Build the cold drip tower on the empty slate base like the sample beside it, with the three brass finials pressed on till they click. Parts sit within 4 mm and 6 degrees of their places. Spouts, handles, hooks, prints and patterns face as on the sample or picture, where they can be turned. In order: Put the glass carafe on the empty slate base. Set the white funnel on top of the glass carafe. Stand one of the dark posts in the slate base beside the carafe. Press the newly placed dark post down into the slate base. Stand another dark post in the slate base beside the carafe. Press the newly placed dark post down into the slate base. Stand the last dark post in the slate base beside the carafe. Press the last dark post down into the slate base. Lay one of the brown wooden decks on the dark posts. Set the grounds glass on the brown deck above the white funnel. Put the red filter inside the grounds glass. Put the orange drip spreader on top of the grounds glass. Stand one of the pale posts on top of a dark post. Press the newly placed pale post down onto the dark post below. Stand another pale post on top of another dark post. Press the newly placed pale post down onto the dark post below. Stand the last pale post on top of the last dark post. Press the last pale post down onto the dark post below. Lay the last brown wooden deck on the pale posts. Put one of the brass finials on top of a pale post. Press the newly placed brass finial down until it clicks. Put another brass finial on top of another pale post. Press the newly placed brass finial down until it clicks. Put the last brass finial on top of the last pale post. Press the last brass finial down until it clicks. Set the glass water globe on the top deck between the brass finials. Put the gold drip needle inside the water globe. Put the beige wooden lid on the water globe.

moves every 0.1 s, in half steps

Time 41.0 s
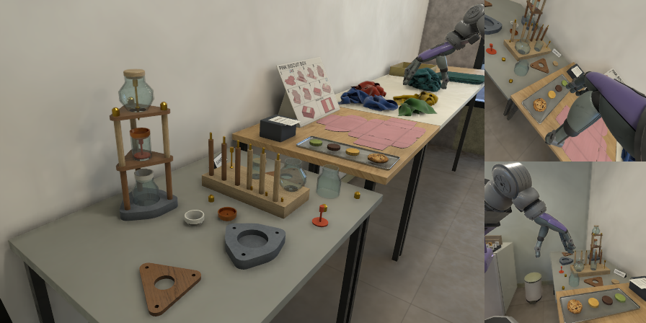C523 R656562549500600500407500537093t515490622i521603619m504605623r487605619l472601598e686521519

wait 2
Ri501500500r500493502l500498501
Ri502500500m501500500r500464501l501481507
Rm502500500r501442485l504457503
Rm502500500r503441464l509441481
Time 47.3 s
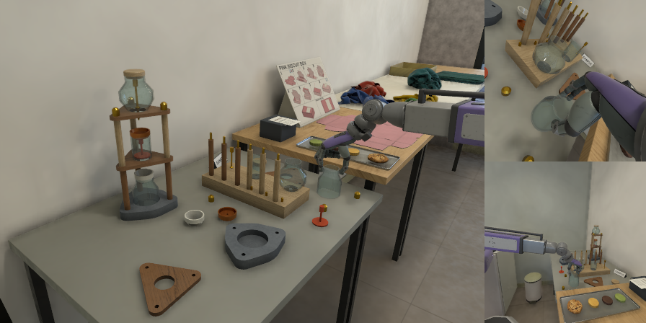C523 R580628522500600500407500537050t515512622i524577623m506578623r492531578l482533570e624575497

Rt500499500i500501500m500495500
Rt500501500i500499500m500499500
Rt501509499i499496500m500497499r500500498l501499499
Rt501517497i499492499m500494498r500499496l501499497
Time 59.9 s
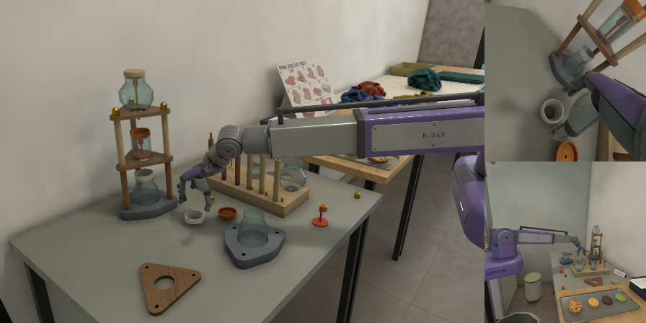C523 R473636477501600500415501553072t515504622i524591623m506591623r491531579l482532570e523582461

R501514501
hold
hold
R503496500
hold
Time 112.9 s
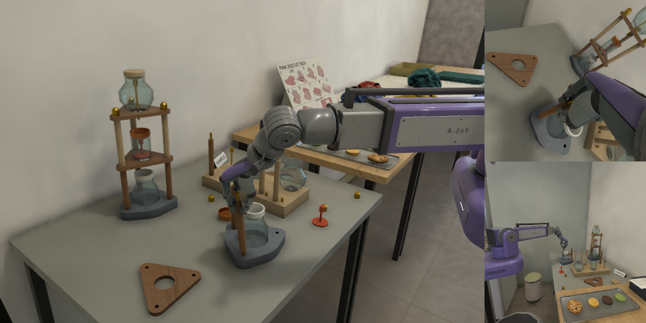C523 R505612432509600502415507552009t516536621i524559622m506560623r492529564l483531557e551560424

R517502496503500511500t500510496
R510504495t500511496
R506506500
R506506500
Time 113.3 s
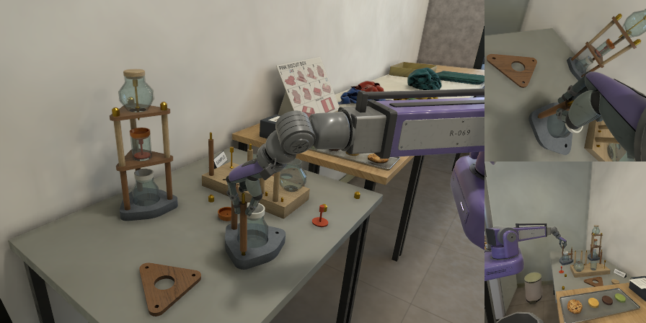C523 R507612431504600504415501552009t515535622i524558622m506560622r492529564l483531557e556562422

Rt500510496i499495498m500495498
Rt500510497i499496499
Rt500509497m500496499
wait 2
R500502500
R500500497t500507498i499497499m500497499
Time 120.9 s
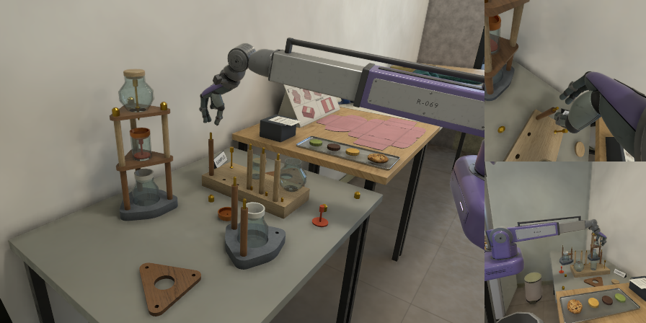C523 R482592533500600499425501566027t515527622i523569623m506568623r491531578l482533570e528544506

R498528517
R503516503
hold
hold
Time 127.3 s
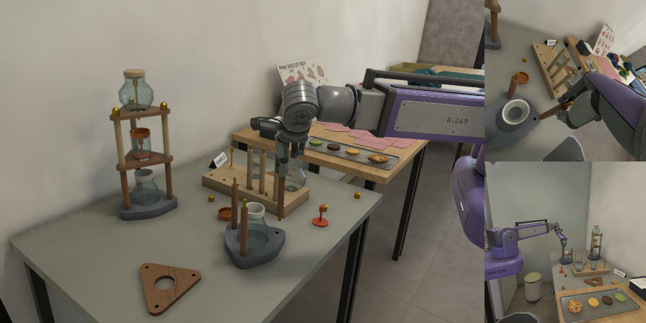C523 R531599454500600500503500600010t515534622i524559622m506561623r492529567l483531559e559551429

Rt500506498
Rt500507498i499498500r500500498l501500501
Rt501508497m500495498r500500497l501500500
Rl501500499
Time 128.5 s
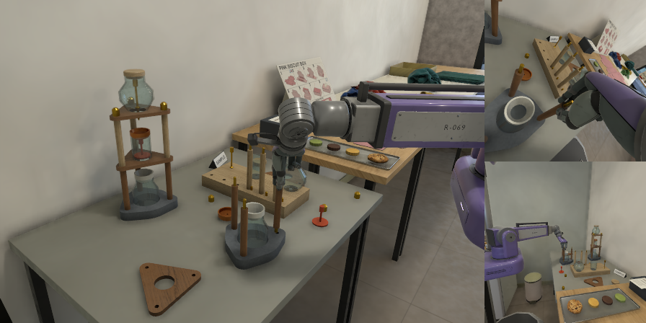C523 R530608455500600500503500600009t516536621i524559622m506560623r492529564l483531557e557558430

R501510501
R501510501
R501508501
Rt500510497i499496499m500493497
hold
R501506501500500500500
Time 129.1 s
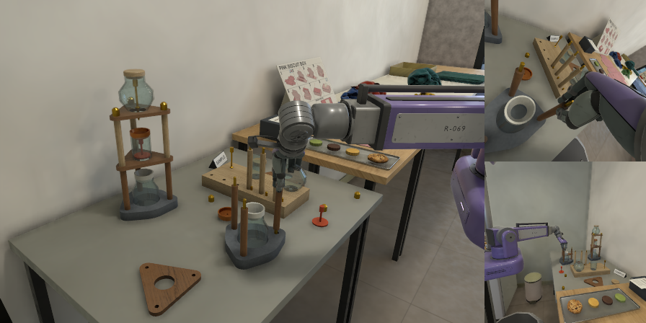C523 R530609455500600500503500600008t516535621i524558622m506560623r492529564l483531557e557559430

Rt500509497i499498499m500494497
hold
Rt499508497
Rt500514495i499495499m500491497l501500501
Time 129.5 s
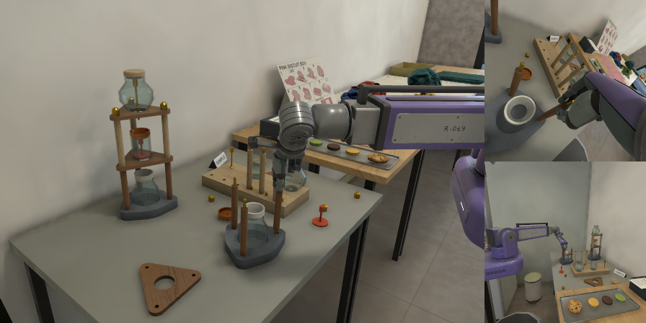C523 R530609455500600500503500600009t516535621i523559622m506560622r492529564l483531557e558559429

R500496500t500517493i499493498m500490496
R500488503497500500500
R498490517489500498500
R497494533477500495500t500511496i499497499m499492497l501500500
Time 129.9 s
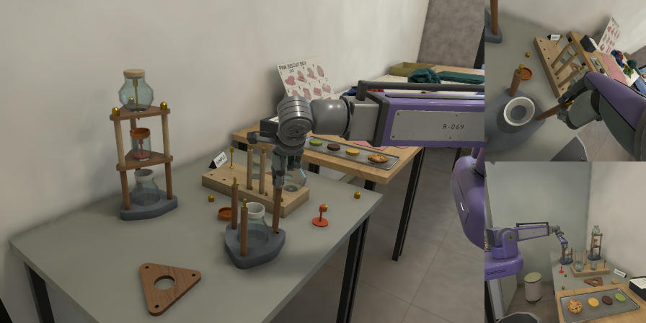C523 R529608456501600495503505600008t516536621i524558622m506560623r492529564l483531557e557558431

R495502544467500494500
R495506547463500496500
R495506544466500496500i499496499
R497506535473500497500
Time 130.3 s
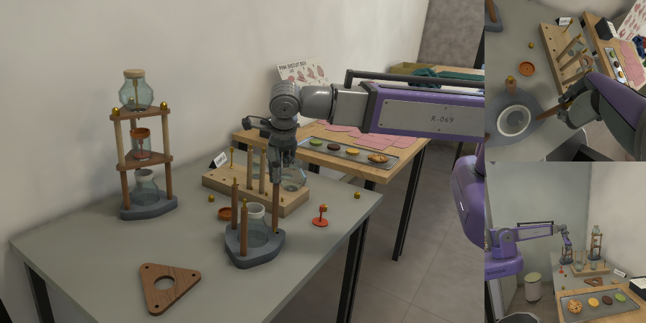C523 R528609464504596472504528596009t516536621i523559622m505560623r492529564l483531556e554555448

R498504523483500498500
hold
R501498501500500500500
hold
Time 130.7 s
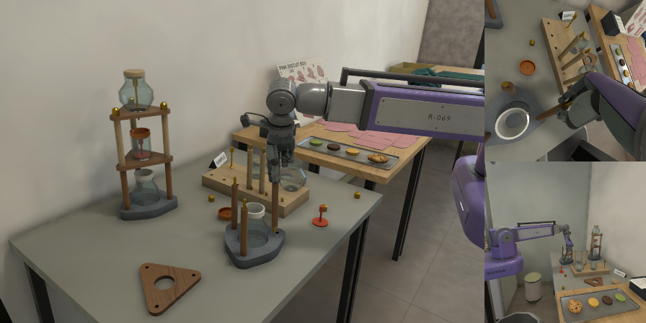C523 R528609466505594467504533594009t516536621i523558622m505560623r492529564l483531556e553554453

hold
hold
R506500505
R510500507
R513500509
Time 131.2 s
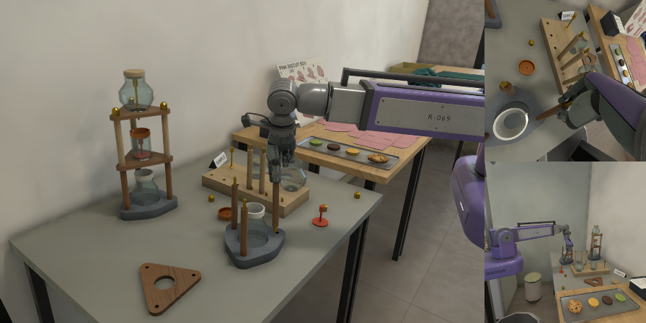C523 R529610466505594467504532594009t516536621i523558622m505560623r492529564l483531556e554554453

R512502508
R507504507
R504506504
R502504504
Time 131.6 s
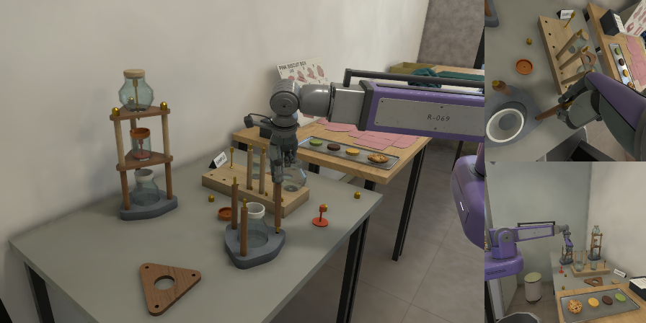C523 R530611467505594467504533594009t516536621i523558622m505560623r492529564l483531556e555555454

R500502508
R499500510
R500500508t499511496m500491496
R503498500504500501500
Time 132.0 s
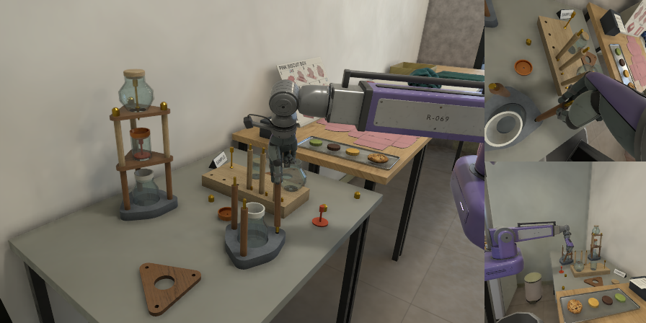C523 R530611469505594467504533594009t515536621i523558622m505560623r492529564l483531556e555556455

R504496490511500502500
R506492476521500503500
R507490463527500503500
R508490459531500504500
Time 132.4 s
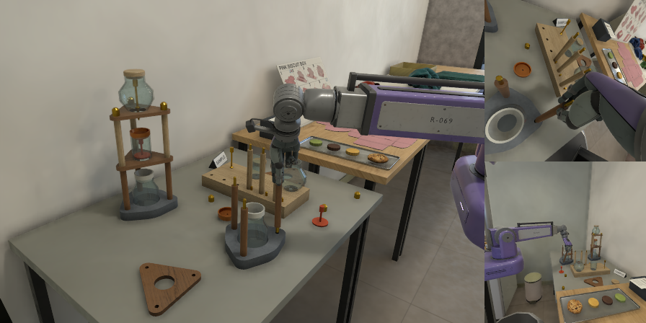C523 R530610465503598479504520598009t515536621i523558622m505560623r492529564l483531556e557556446

R508492459530500506500
R508494461528500505500
R507498469521500503500
R504502481513500501500
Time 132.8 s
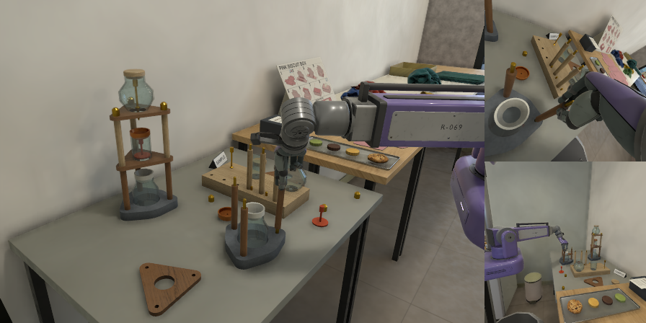C523 R532609458500600499503501600009t515536621i523558622m505560623r492529564l483531556e559559432

R502504491
R501504496t499512496i499495499m500490496
R503504497t500514495i499494499m500489495
R503504497t500516493i499493498m500488494
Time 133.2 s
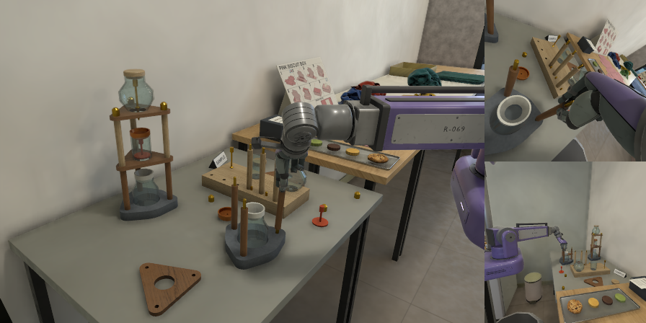C523 R532609456500600501503499600008t515536621i523558622m506560623r492529564l483531556e559560430

Rt500515494i499494498m500489495
Rt499513496i499496499m500491496
R500504503t499512496
Rt500515494i499494498m500489495
Rt500514495i499495499m500490496
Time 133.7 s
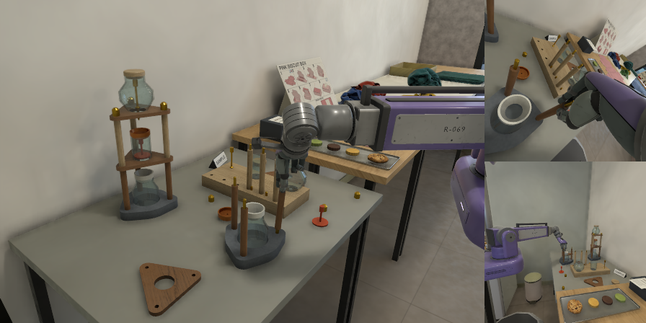C523 R532609456500600501503499600008t515536621i523557622m506560622r492529564l483531556e559560430

Rt499512496i499497499m500491496
Rt499511496m499492496
Rt499510496i499497499
R499504499t499508497i499498499m500493497
R493502496m500492497
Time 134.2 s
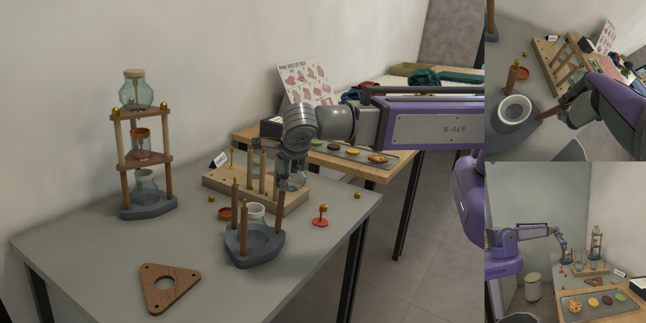C523 R532610456500600501503499600009t515535621i523558622m506560622r492529564l483531556e559560430

R490500493t500511497
R488500492t500512496i500497499
R490500493t500506498i500498499m500496498
Rt500500499i499500500m501500500r500500499l500500499
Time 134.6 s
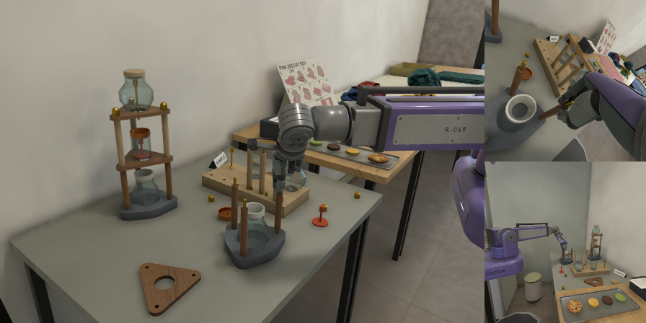C523 R529609454500600501503499600009t515535622i524558622m506560622r492529564l483531556e557560428

Rt500499500i499501500m500501500r500500499l499500500
Rr500500501l500500501
Rt500499500i500501500m500501500r500500501l501500501
Rm500501500l501500500
Rt500495500i500505501m500505500l500500501
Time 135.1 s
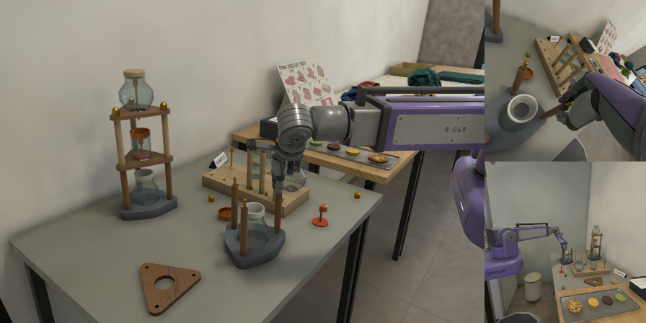C523 R529610454500600501503499600014t515532622i523560622m506562622r493529565l483531557e557560428

Ri501507501m500506500r499500503l500500502
Rt500497500m500504500r499501510l500500509
Rm500501500l500500506
Rl500501508
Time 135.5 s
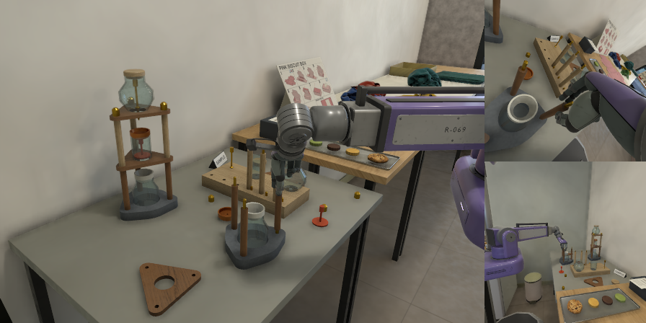C523 R529610454500600501503499600024t515528622i524567623m506567622r492530574l483531564e557560428

Rr500502504l500502507
Rr500501503l500501503
Rr500501502l500501502
Rl500501502
R501496501t500498500i500502500m500502500
R501486501t500494500i500506500m500506500l500500502
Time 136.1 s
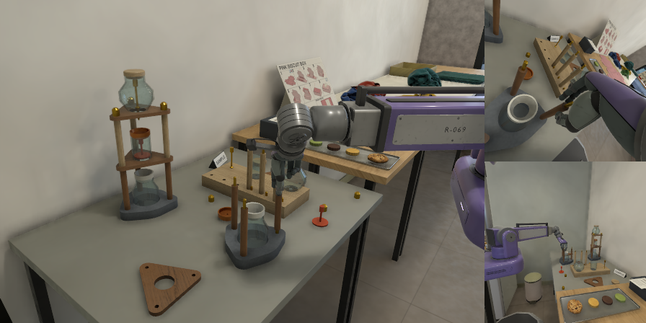C523 R529610454500600501503499600024t515528622i524567623m506567622r492531578l482533569e557560428

R501470501t500491500i500509500m500509500
R501450501t500492500i500508500m500508500
R504440498500502500500
R506452484500510500500
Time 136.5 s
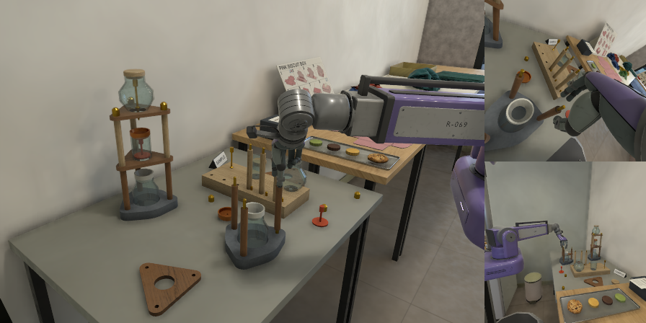C523 R529601453500600501504499600043t514519622i524577623m506577622r492531578l482532570e557553428

R509474470499520501500
R508492464499524501500
R509498470500522500500
R505500483499514499500
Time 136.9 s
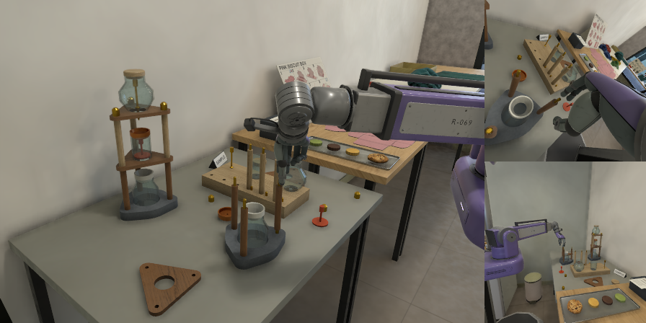C523 R530598447500600501518499598044t514518622i524577623m506577622r492531578l482532570e554550423

R503500494
R501508501
R501514501
R501520501
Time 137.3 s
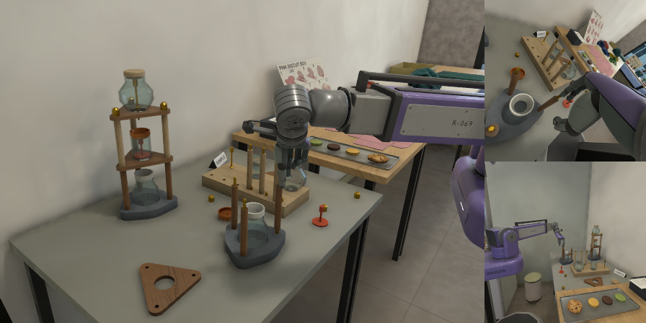C523 R531600446500600500520500598044t514518622i524577623m506577622r492531578l482532570e553551422

R503520503
R504524504
R503526506
R502526504
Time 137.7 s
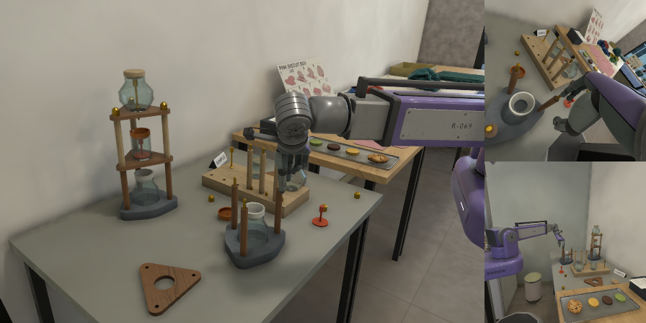C523 R531603447500600501520499598044t514518622i524576623m506577622r492531578l482532570e554555422

R502524504
R501522501i500501500
R500522500
hold
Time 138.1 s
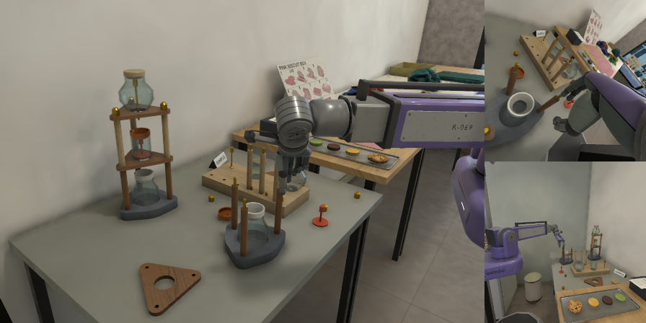C523 R531604447500600502520498598044t514518622i523577623m506577622r492531578l482532570e554556422

hold
R499516501
R500512503
R500508503
